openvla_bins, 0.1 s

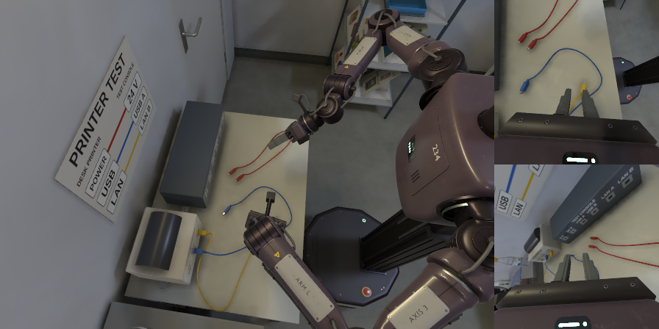R 85 -67 977, -78 45 43, 30 -32 90, 23. L 67 175 956, 14 1 99, 95 28 -13, 21. Base. Camera 1027, 0 -47 -88

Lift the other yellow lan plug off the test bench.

128 128 128 128 128 128 53 132 128 132 127 133 136 48 128 128 128
